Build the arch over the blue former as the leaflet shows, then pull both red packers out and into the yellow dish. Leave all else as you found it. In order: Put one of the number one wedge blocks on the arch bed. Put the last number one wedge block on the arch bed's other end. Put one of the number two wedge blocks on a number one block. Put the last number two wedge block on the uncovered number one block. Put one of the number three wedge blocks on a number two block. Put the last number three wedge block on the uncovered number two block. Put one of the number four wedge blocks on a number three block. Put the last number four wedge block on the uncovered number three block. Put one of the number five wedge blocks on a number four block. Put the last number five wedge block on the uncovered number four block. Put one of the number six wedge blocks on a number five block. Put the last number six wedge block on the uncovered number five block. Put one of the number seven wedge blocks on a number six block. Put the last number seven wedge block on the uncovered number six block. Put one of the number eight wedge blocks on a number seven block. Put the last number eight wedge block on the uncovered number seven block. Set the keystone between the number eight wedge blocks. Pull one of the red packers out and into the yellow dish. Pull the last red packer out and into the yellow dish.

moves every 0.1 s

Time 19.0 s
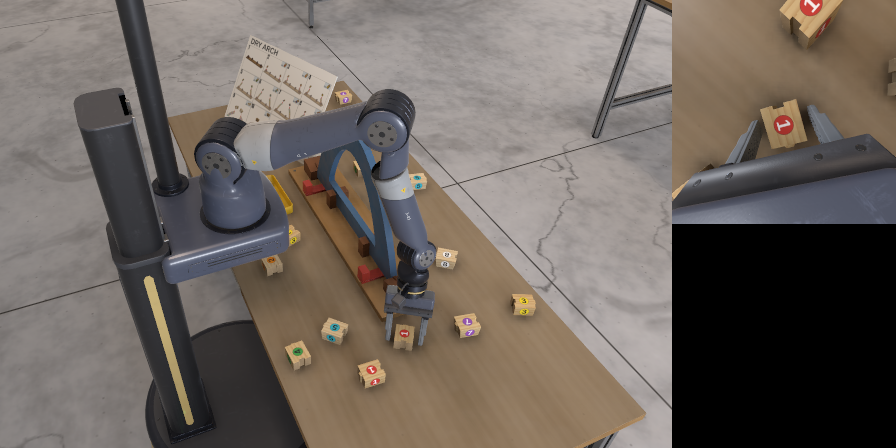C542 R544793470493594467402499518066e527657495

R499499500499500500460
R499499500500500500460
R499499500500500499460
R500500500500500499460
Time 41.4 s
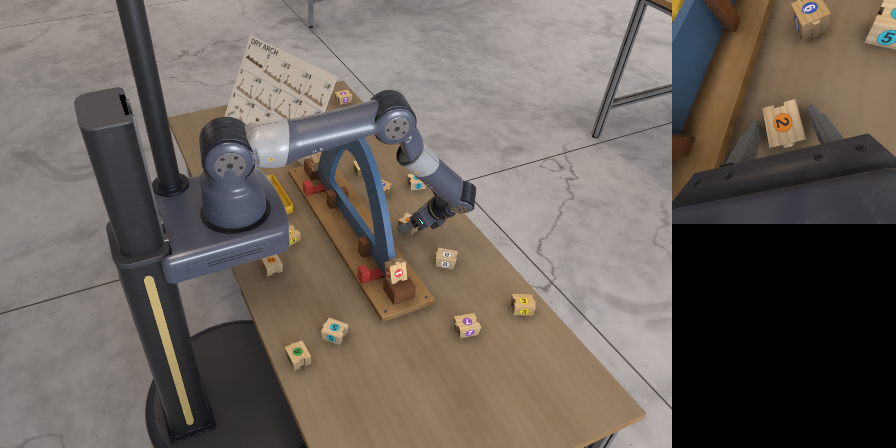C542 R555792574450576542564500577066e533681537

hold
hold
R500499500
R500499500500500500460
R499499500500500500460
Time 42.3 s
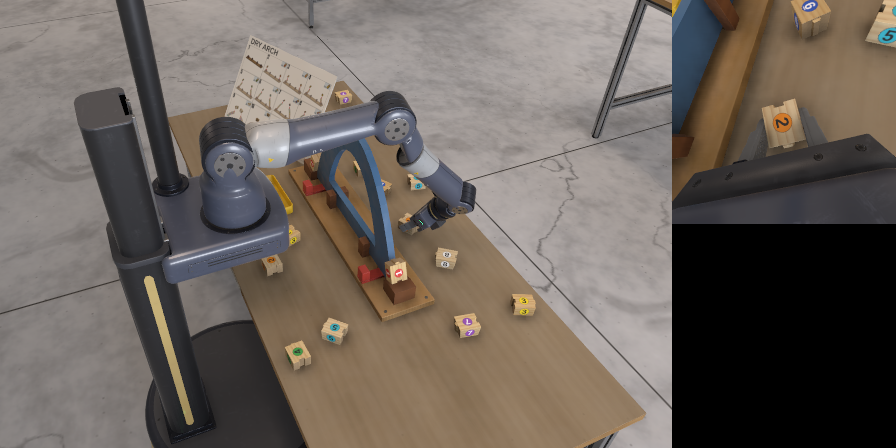C542 R555792574450576542564500577043e533682537

R499498500499500500490
R498488502498500499490
R496476505496501498500
R489470515492502495500
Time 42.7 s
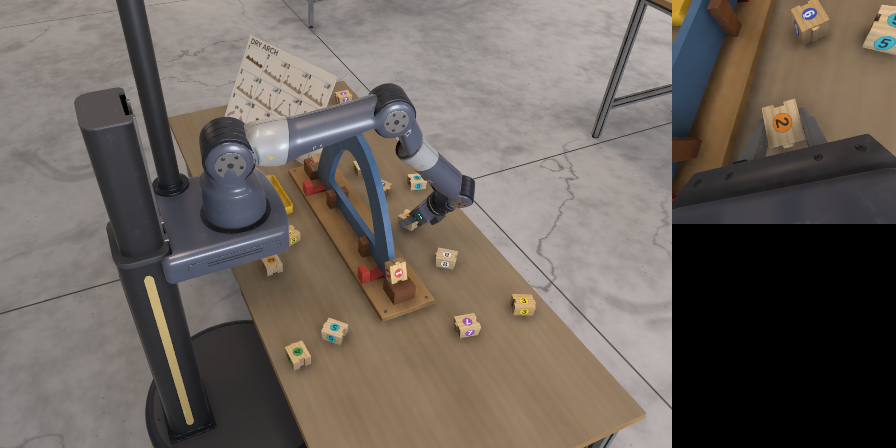C542 R554789575451577540564501576043e532676538

R480469526487503493500
R474469534483504492500
R470469539482504492500
R468470541482505492500
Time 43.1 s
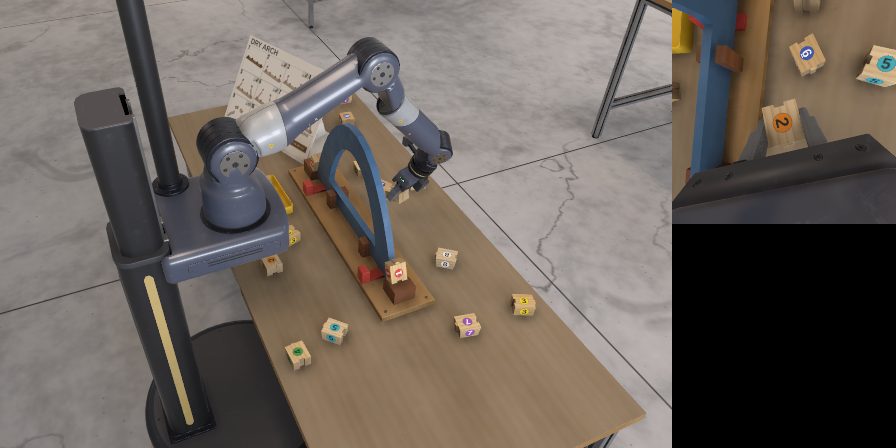C542 R544774589463590522570511571043e520655553

R468471541483505491500
R467471541483505490500
R465472540483506489500
R464474539484506487500
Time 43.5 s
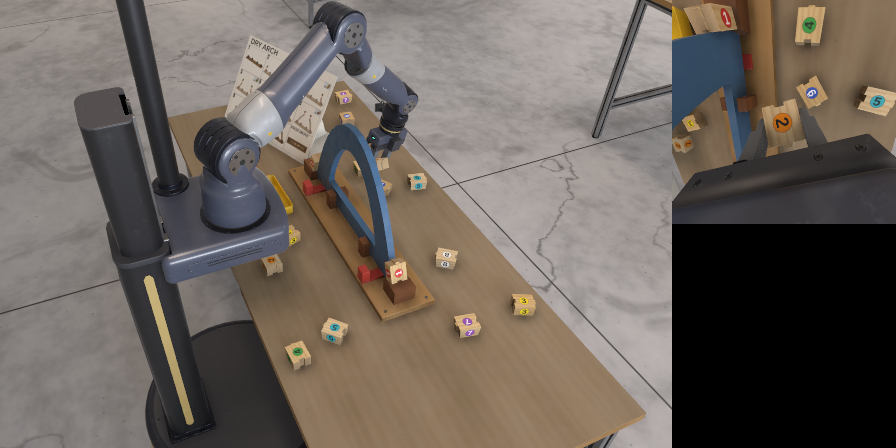C542 R530763607478597500577518561043e502643569

R461475538485506486500
R457477535485507484500
R454482531485507483500
R450489524486507483500
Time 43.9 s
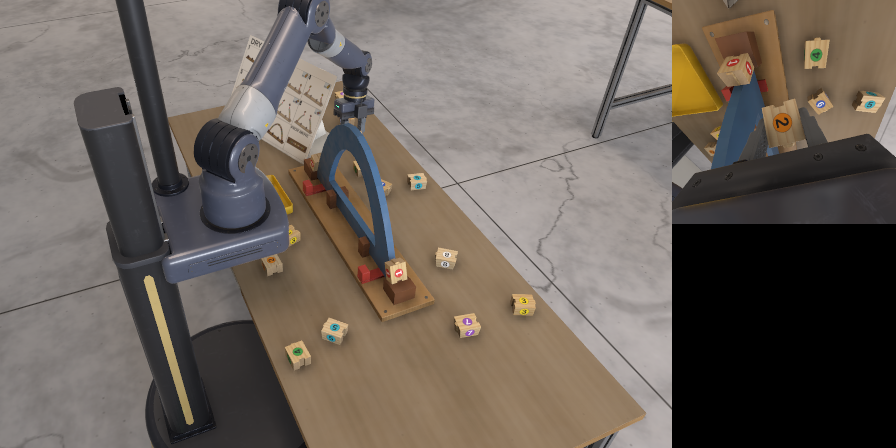C542 R512753623499598478586512550043e482639582

R449496516487506484500
R454505505489505486500
R462513495492504488500
R478518488495503493500
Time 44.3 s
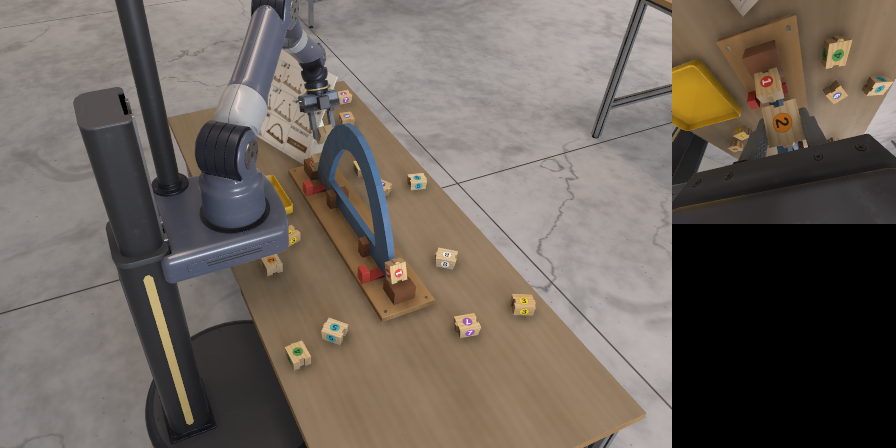C542 R494754627516591463590502543043e466643591

R491518487
R499512490499501500500
hold
hold
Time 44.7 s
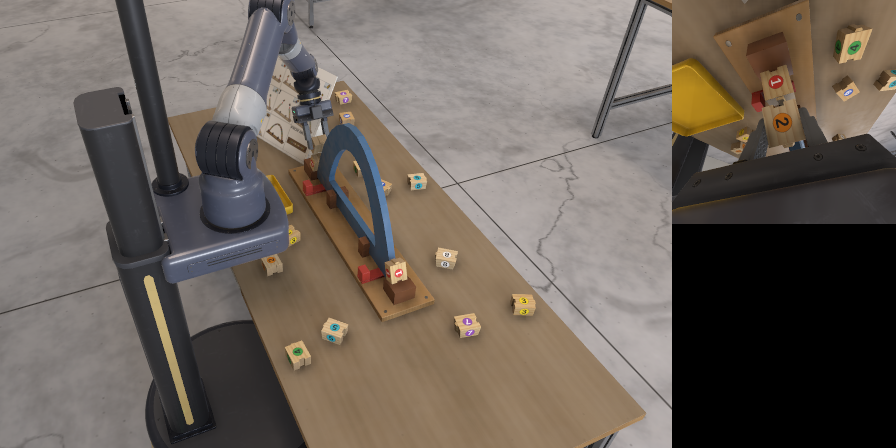C542 R490760623519589459591499541043e465645593

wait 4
R500499498
hold
hold
hold
R502504496
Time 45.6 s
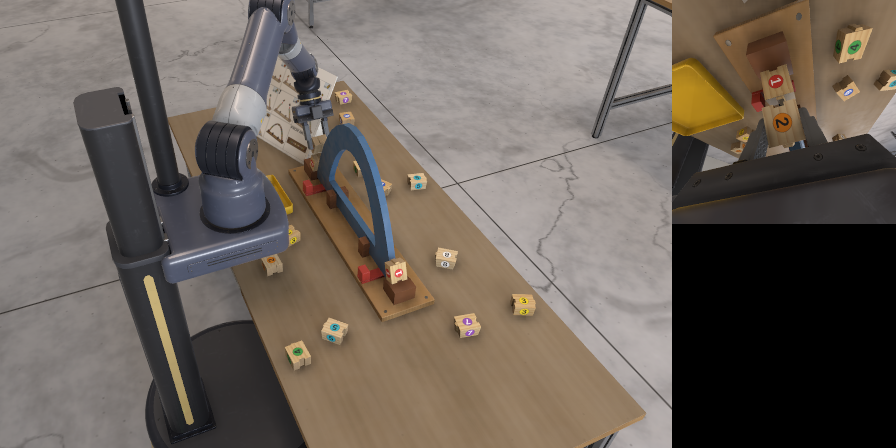C542 R490760623519589459591499541043e465645593

R504509494
R504510494
R502508496
R501506497
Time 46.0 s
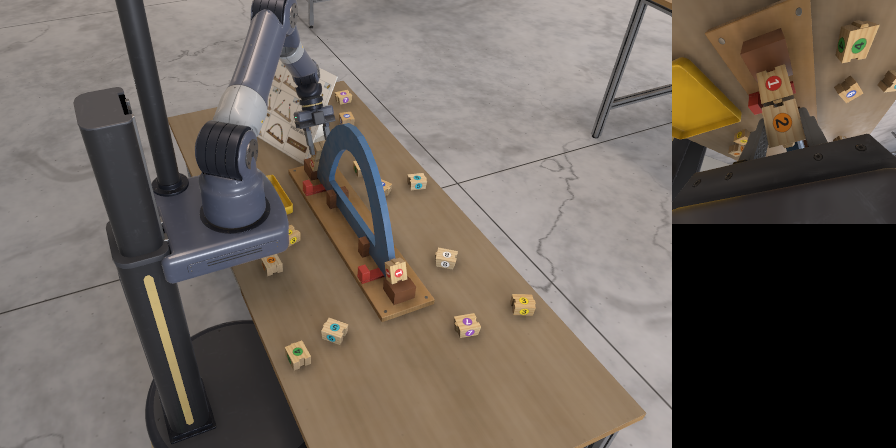C542 R491764621519589459591499541043e467647594

R500504498
R500503499
R500502500
hold
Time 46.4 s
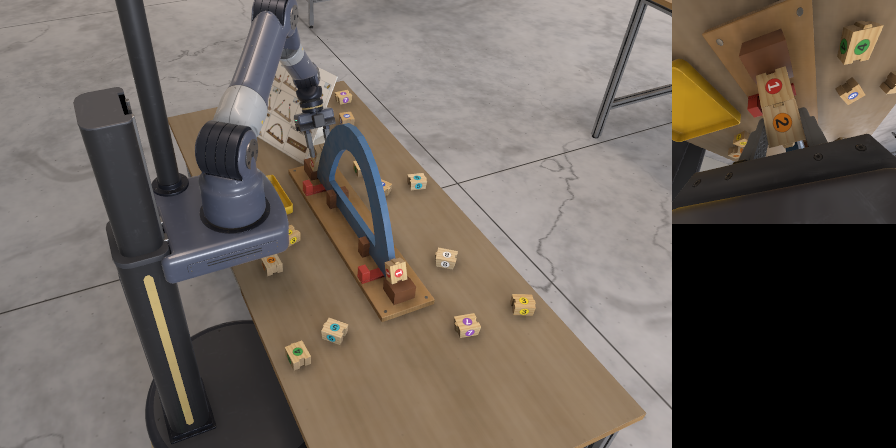C542 R492766621519589459591499541043e467648594

hold
R500500499500500500523
hold
hold
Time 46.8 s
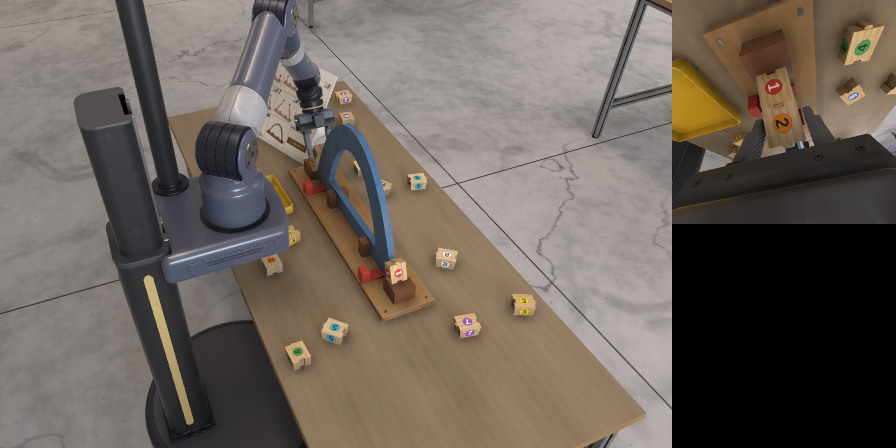C542 R492766621519589459591500541054e467648594

hold
hold
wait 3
R496489504
R492480509499497502500
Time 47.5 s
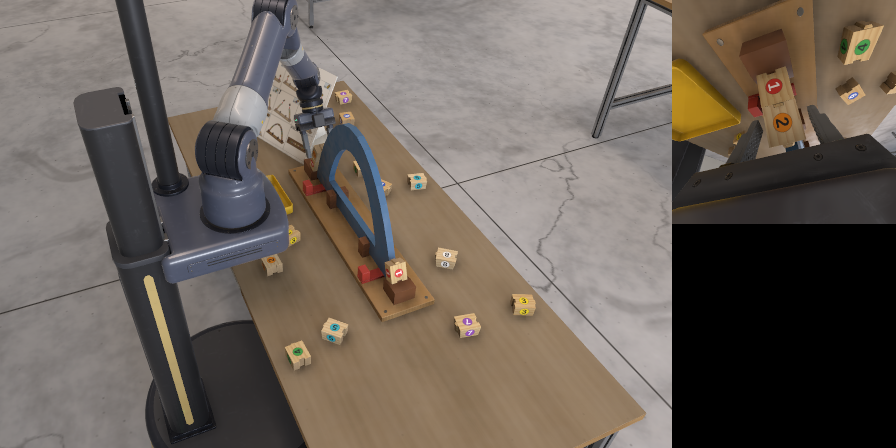C542 R491765622519589459591500541066e466648594

R485480509497488506500
R479487505494479509500
R474495500492472512500
R472500495490468514500
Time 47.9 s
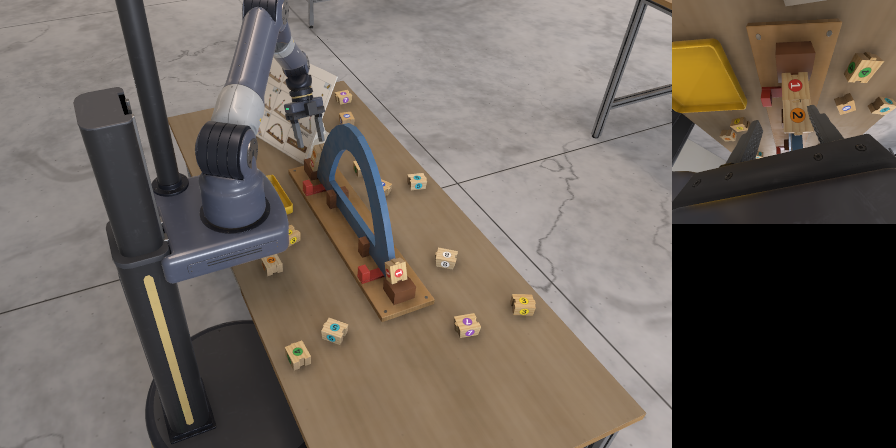C542 R484759625519588458579511560066e461645594

R472504489490468515500
R472506485490468516500
R475507482490468516500
R476508480489468516500
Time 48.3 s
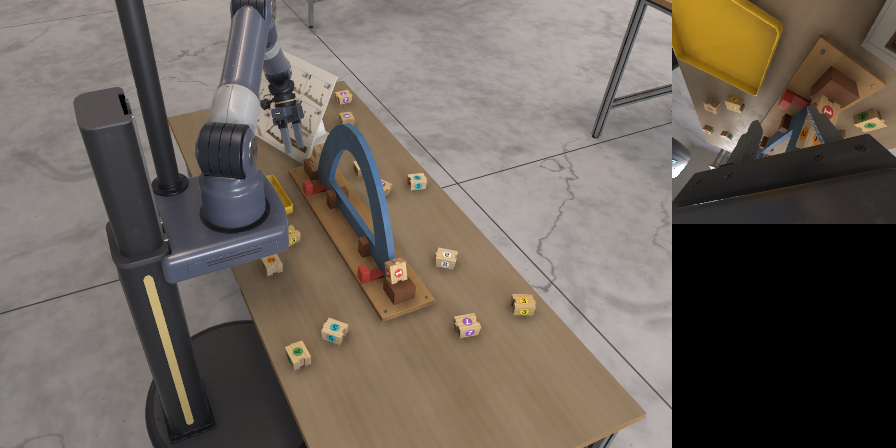C542 R471762619521586454531539587066e454644595

R477508477489468516500
R478509475489469517500
R478509473489469517500
R479509472489469517500
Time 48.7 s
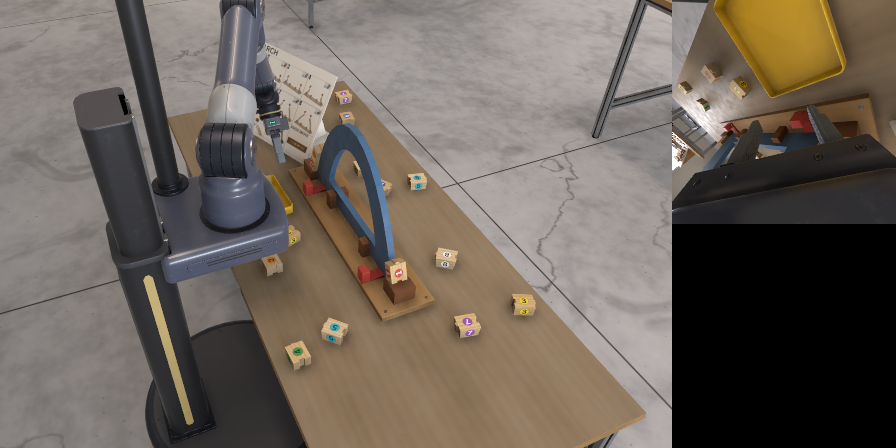C542 R461766609523584451478554581066e447644595

R480508472489469518500
R480509471489470518500
R479509470488470518500
R478509470488470519500
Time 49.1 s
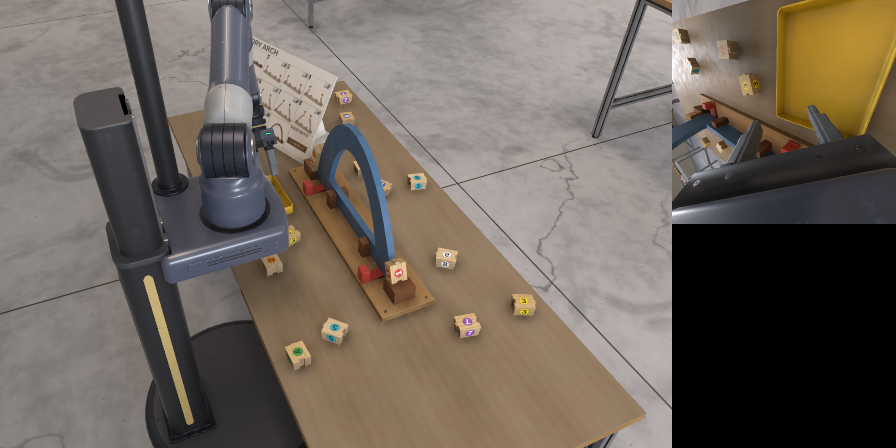C542 R453769598524582448437554556066e440644595

R479509471489470519500
R478509470488470519500
R477508471488471519500
R477509472488472519500
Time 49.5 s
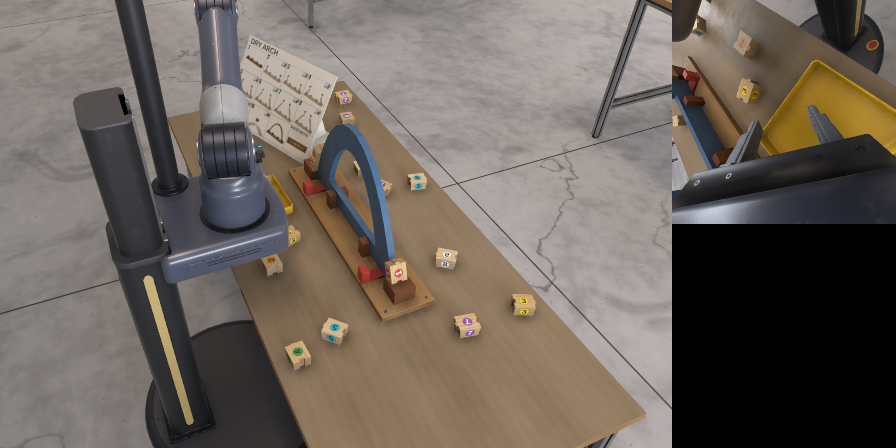C542 R442774585526579445406534505066e431646595

R478509474488473518500
R478509477489474518500
R483509482491479516500
R488510488493484512500
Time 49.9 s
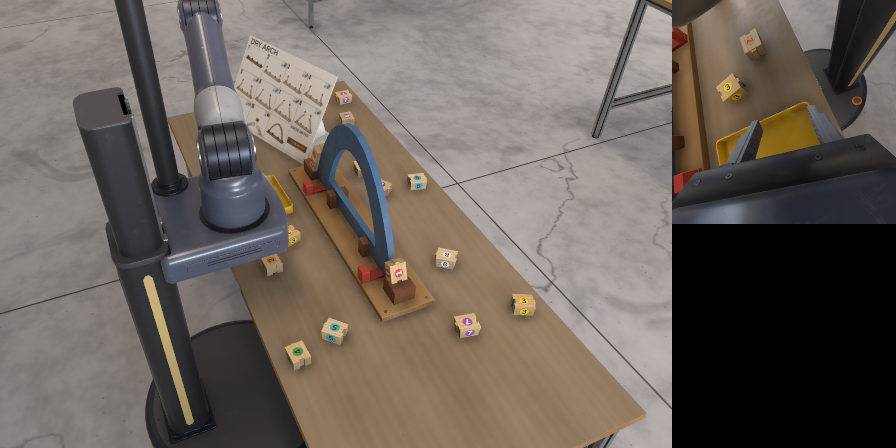C542 R433778575527577443406507466066e422650595

R494506493496491507500
R498502497498497502500
hold
hold
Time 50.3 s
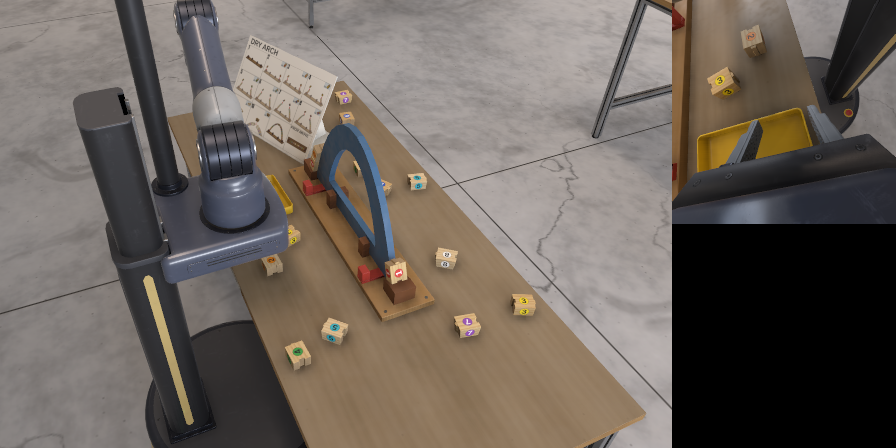C542 R431780573527576441409500458066e420652596

R501499500 B500499500
B502493500
B504481499
B507466499
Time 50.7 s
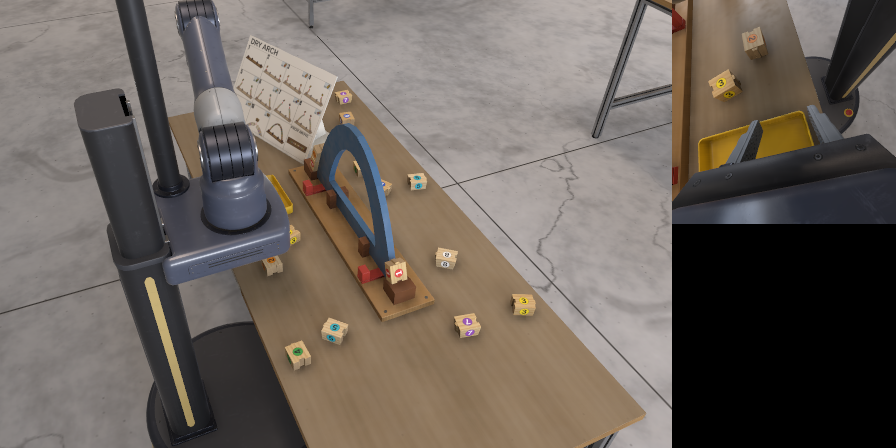C542 R432780572527576441409500458066e422652593

B510454499
B512446499
B513442498
B513441498
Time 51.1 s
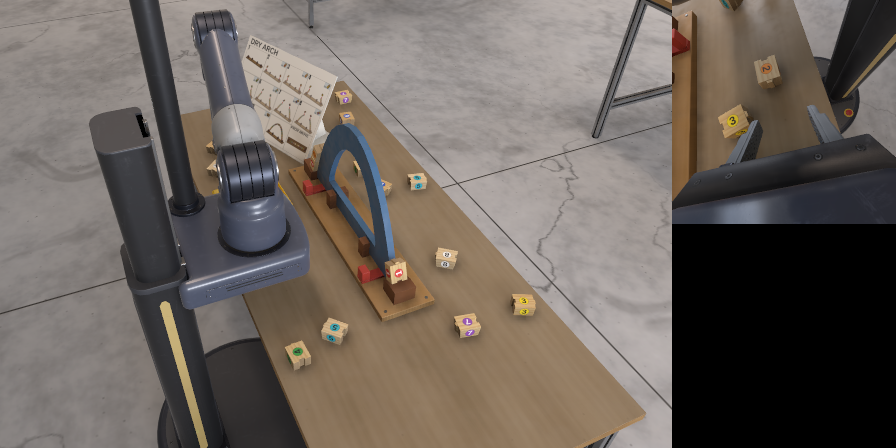C542 R447780552527576441409500459066e435652575

B513443498
B511450499
B509460499
B506472499
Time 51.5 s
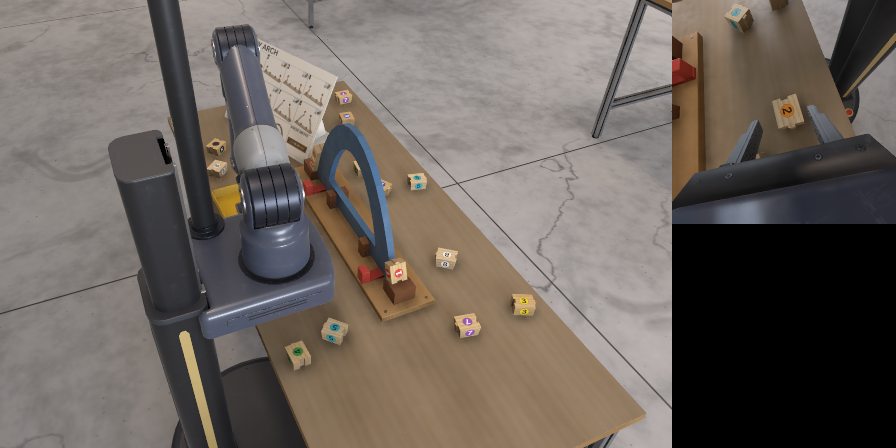C542 R460780534526576441409500459066e449652557

B503486500
hold
hold
hold
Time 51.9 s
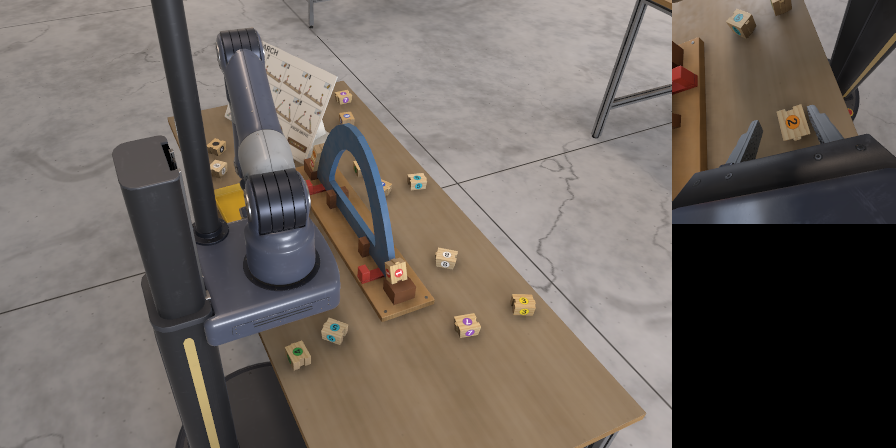C542 R462780531527576441409500459066e451652554

hold
R499510495500499500500
R498520492500498500500
R498524492500498501500
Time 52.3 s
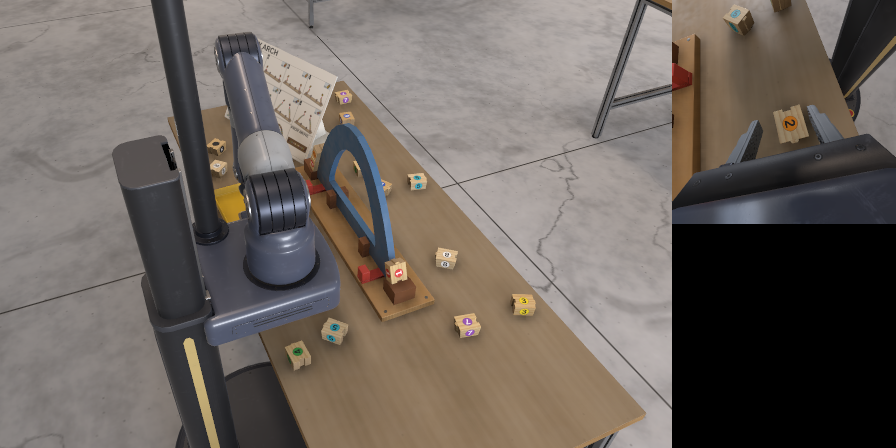C542 R461784530527576441409500458066e449656555

R499523495
R500519498
R500513499501500500500
hold
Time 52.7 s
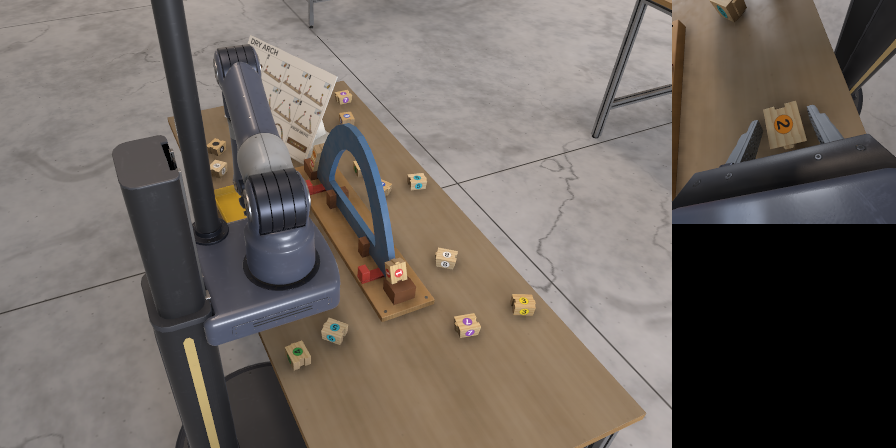C542 R461792529527577442410500457066e447664557

R500502500
R501500500
hold
hold
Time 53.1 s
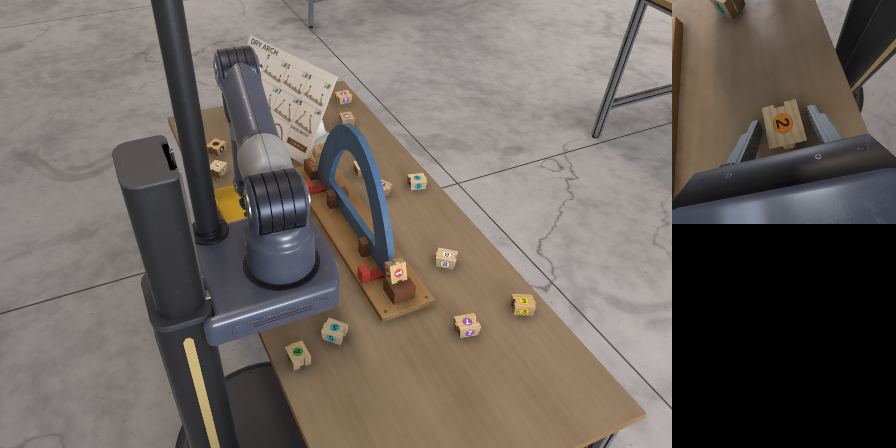C542 R461793529527577442410500457066e447664557

hold
R500499499500500500460
R500500499500500500460
R500500499500500500460
R501500500500500500460
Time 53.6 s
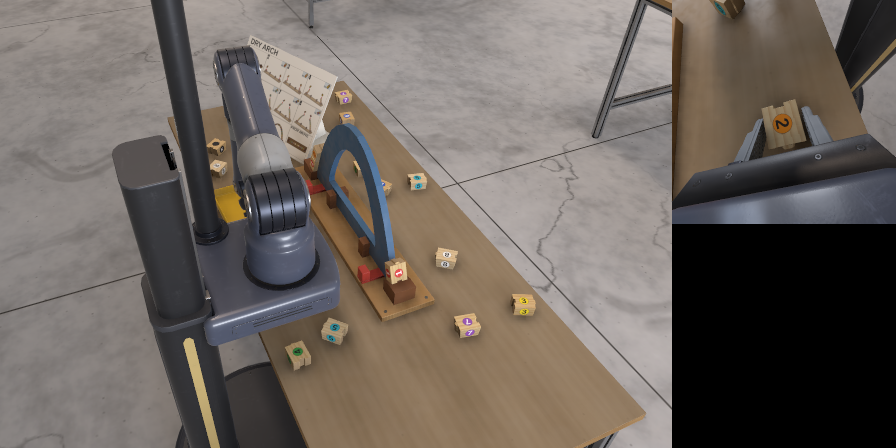C542 R461793529527577442410500457047e447664557

R501499500500500500460
R500499499500500500490
R500493500500500500490
R501481501501500500490
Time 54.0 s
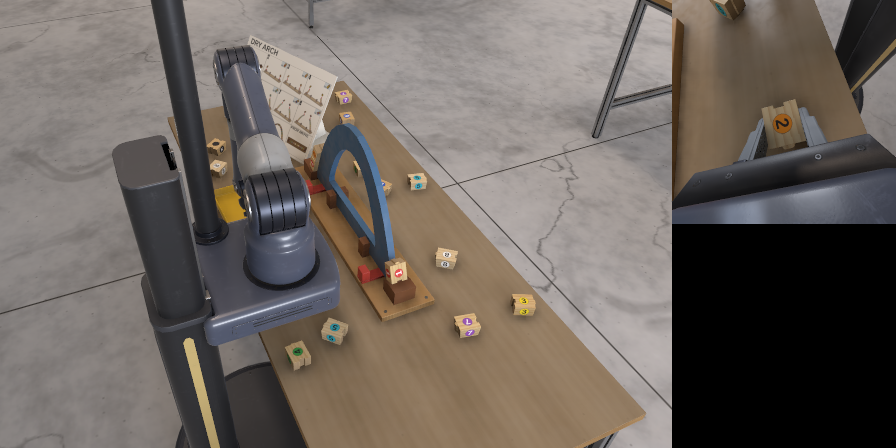C542 R461792529528577442410500457043e447663557

R504467505503500501500
R508457511505500502500
R513451518506500503500
R517446522508500504500
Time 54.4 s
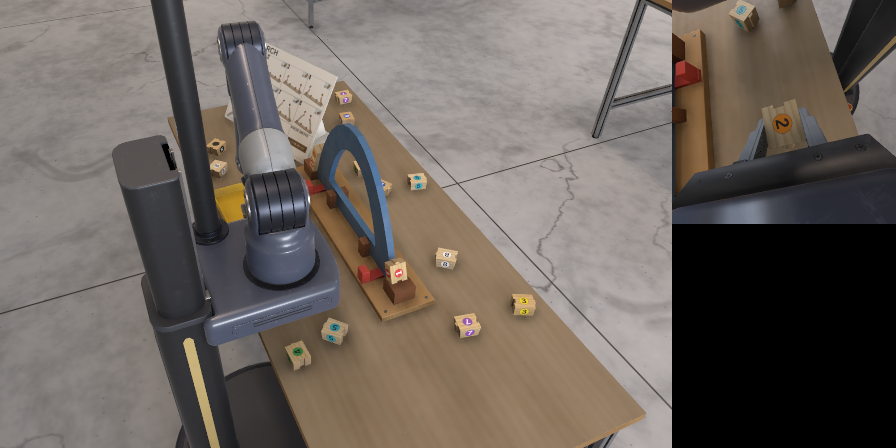C542 R464775534525581448410500457043e454644550

R522445523510500505500
R526446522512500506500
R530448519514500507500
R534449514517500508500
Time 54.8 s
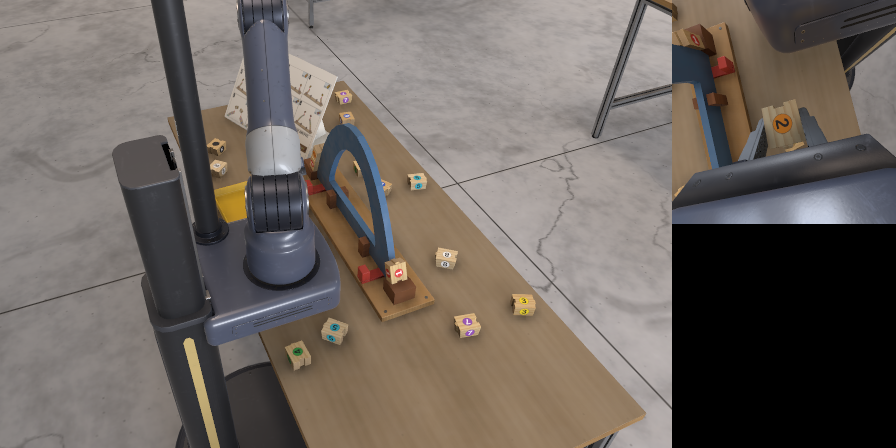C542 R475751543517592463410500457043e469620532

R539454504518500509500
R544461492520501510500
R547470481520501509500
R547479473518500508500
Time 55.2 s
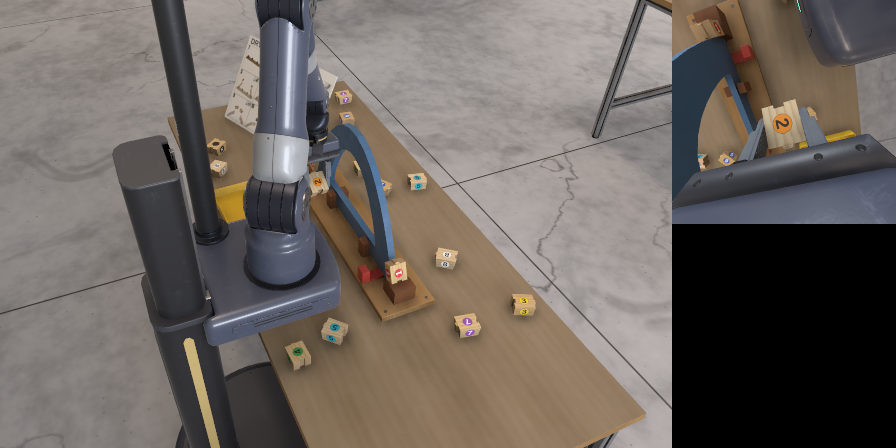C542 R493735541503600492409499458043e482604504

R544489469515500507500
R542496467513501506500
R539502467510501504500
R538506466509500504500
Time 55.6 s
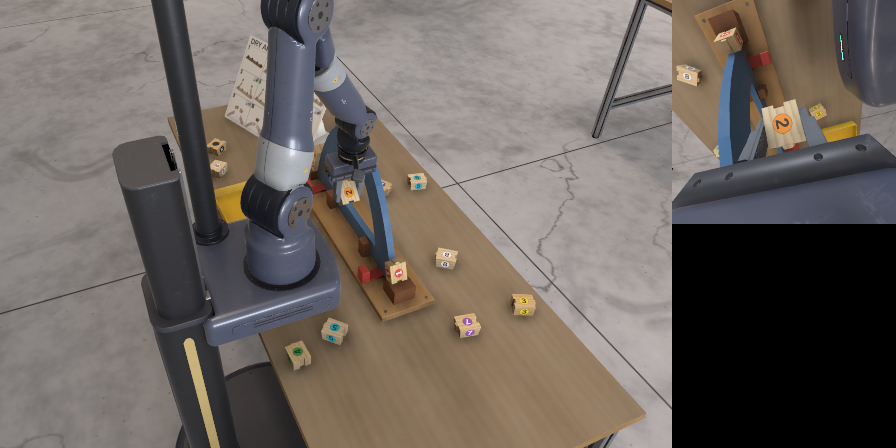C542 R511732527493599512409499458043e488601488

R539513467509500504500
R542519467509500504500
R543527471509500504500
R542535477509501504500
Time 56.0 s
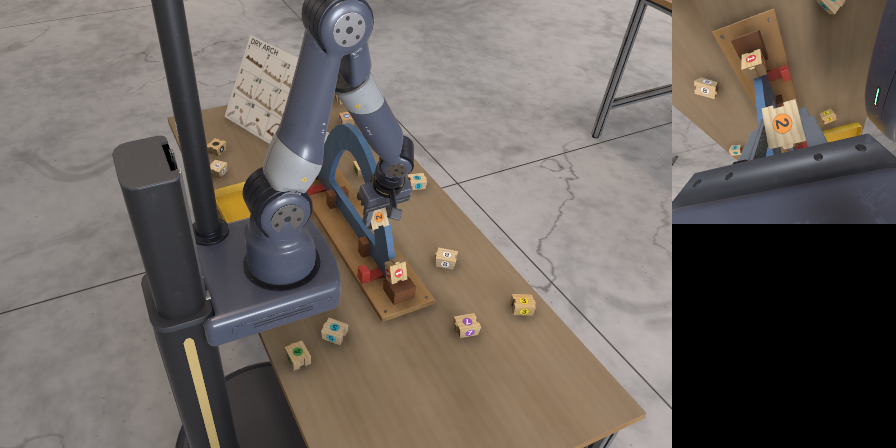C542 R529739513488596527409500458043e506605486

R536540486509501504500
R526540496509500504500
R514535505508500503500
R504529510506500503500
